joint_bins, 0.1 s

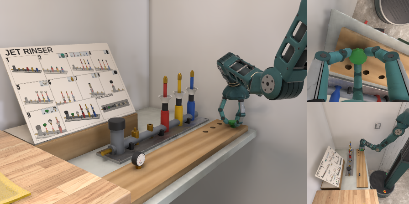R joints 11 20 82 -35 -84 -118, 505 -145 26, 0 0 -100, -25 97 0, 32, tips 0 -23 151, 21 12 152, -21 12 152. Torso joints 730. Base. Camera -284 673 382, 84 -48 -25, -50 -87 0

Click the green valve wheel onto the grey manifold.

128 128 133 128 124 125 29 128 128 128 128 128 128 128 128 128 128 128 128 128
